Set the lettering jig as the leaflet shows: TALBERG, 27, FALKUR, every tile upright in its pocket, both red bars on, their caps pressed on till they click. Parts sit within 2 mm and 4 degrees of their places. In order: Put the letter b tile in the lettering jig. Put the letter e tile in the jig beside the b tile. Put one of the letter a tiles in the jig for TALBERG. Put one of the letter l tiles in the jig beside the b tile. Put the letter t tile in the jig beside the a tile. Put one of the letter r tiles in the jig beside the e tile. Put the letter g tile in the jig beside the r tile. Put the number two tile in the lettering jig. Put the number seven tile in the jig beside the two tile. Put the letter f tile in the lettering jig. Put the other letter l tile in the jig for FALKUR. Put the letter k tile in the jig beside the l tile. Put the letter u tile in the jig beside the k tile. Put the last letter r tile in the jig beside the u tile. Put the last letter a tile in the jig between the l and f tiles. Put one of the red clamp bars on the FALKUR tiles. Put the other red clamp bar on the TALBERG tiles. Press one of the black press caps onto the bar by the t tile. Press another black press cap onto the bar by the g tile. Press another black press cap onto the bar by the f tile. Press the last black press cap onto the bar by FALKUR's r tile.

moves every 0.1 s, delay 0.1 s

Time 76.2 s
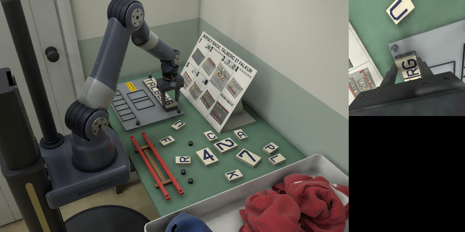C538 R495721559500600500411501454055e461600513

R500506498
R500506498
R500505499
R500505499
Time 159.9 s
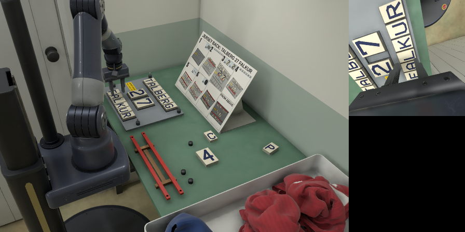C538 R436715569501600501411501454036e431594514

R528499448
R529499445
R529500444
R529500445
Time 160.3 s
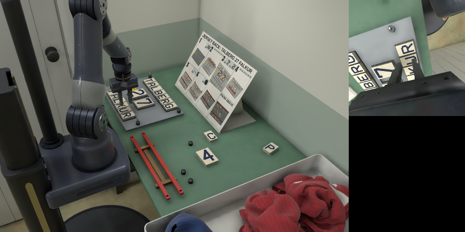C538 R449715546500600501411501454029e436588500

R529500445
R530500444
R530500444
R530500444
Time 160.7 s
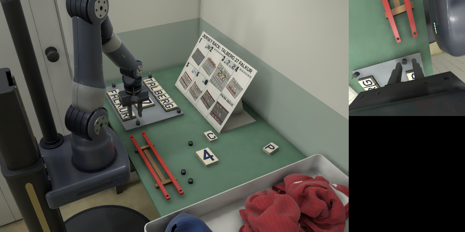C538 R462715522500600501411500454029e439584486

R530500446
R530499445
R530500445
R529500446
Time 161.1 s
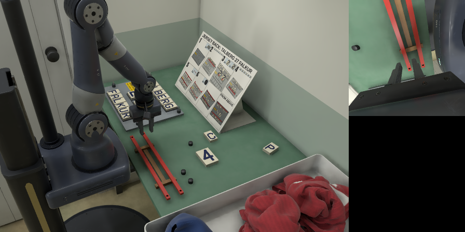C538 R475715498500600501411500454029e440582476

R527500451
R524500457
R518502468
R512505479
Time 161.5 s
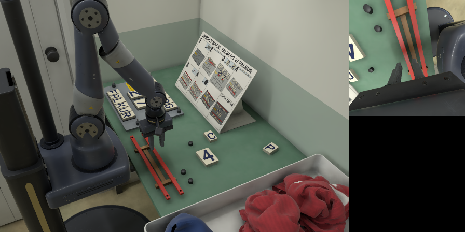C538 R485715478500600501411500454029e444583471

R507507489
R503508496
R501506499
hold
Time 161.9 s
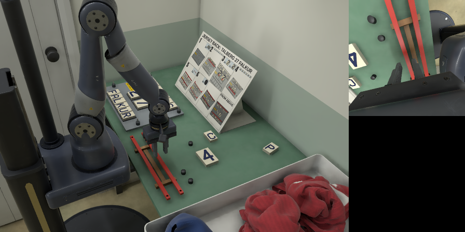C538 R488718474500600500411500454029e450584470

hold
hold
R500504500
R500508500
R500512500
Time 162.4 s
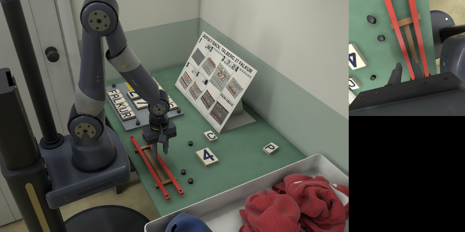C538 R488719474500600500411500454029e452584470

R500514499
R500512499
R500510500500500500494
R500507500
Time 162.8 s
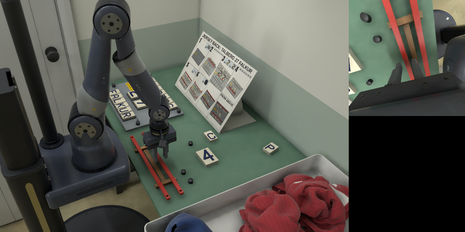C538 R488725474500600500411500454029e459587471

R500504500500500500480
hold
hold
hold
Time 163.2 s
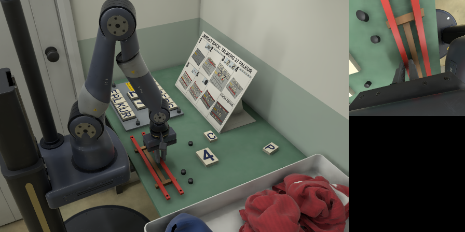C538 R488727474500600500411500454013e462588471

R500498500
R500493500
R500486500
R498477504
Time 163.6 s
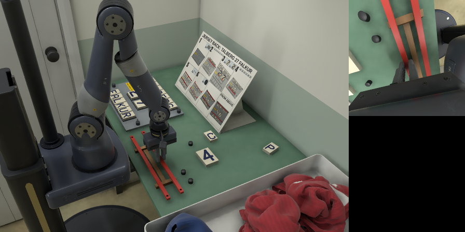C538 R488725474500600500411500454013e460587471

R494472511
R489478522
R484487532
R480494543
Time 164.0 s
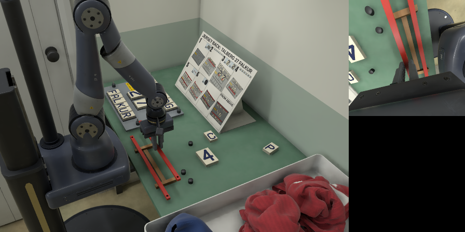C538 R484715481501600499411500454013e445583471

R476498550
R474500554
R473500555
R473500555
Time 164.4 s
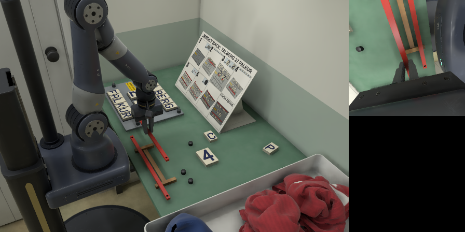C538 R474714503501600499411500454013e440582476

R474500555
R474500555
R473500555
R473500555
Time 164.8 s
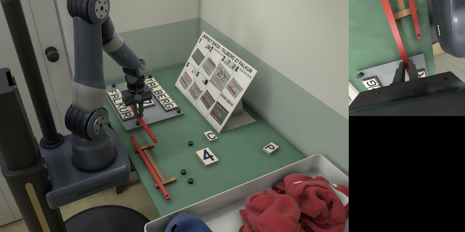C538 R462714528501600499411501454013e439584486

R474500555
R475500554
R475500553
R478500546
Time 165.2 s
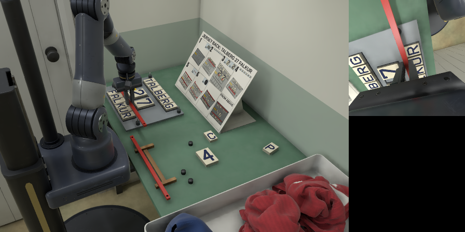C538 R450714551501600500411501454013e437588500

R482500537
R488502525
R493503514
R497504506
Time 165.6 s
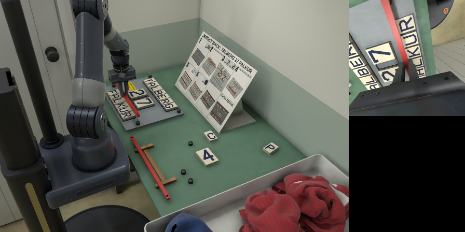C538 R443715566501600500411501454013e434592510

R500505502
R501503500
hold
hold
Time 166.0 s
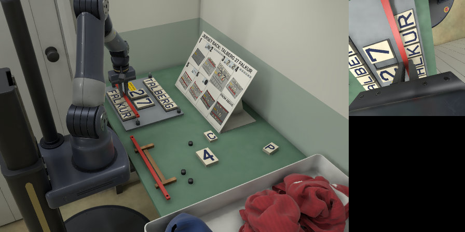C538 R443717567500600500411500454013e434593512

R500501499
R500503499
R500504498
R500505498
R500505499
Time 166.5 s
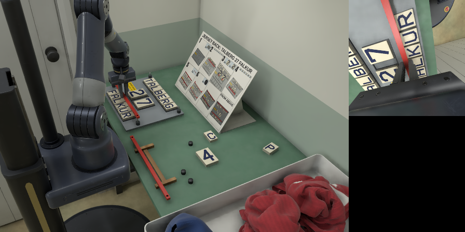C538 R443718567500600500411500454013e435594513

R500505500
R500504499
R500504499
R500505499
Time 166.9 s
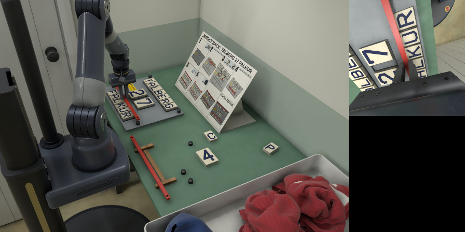C538 R443720567500600500411501454013e435595515

R500505499
R500505499
R500504499
R500502499
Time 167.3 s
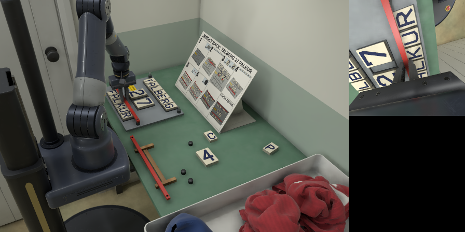C538 R443723567500600500411500454013e435596517

hold
hold
R501500499500500500514
R501500499500500500511
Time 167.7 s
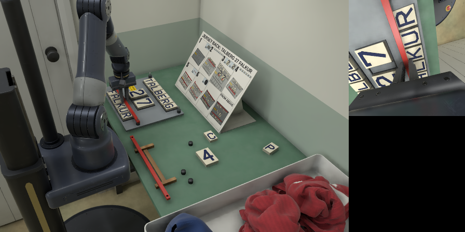C538 R443724567500600500411500454013e435596517

R500499499
hold
hold
hold
R500498499
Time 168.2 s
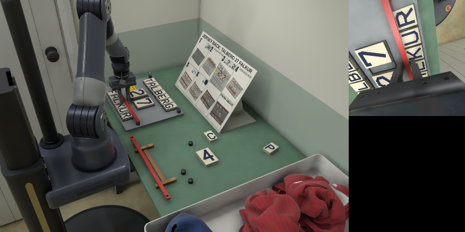C538 R443724567500600500411500454024e435596517

R500493499
R501486498500500500506
R503481494
R505480487
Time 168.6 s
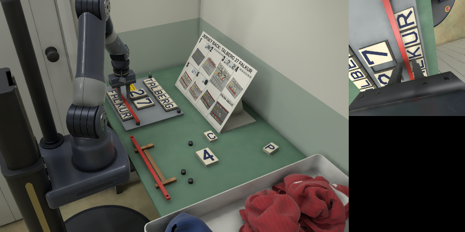C538 R443720566500600500411501454030e435595515

R510487475
R515495463
R520499452
R522499445
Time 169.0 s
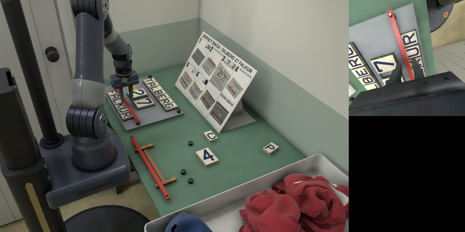C538 R448715554500600500411500454030e436590505

R523499441
R524500441
R525500440
R525500440
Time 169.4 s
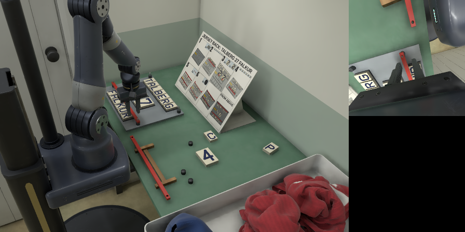C538 R459715529500600501411500454030e439585490

R525500440
R524500441
R524500440
R525500441
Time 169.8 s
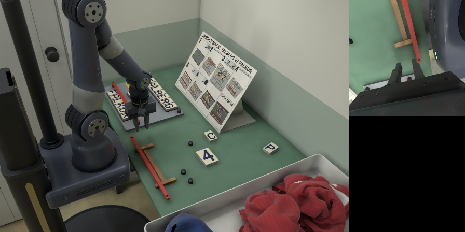C538 R469715502500600501411500454030e439582477

R525500441
R525500441
R526500440499500499500
R526500440
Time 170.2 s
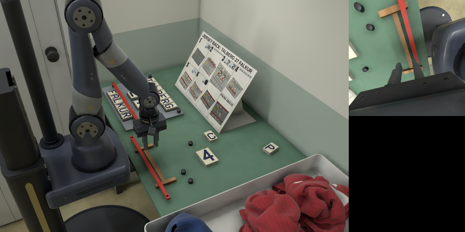C538 R480715477500600501411500454030e440582470

R525500439
R524500442
R522500449
R519500457499499500500
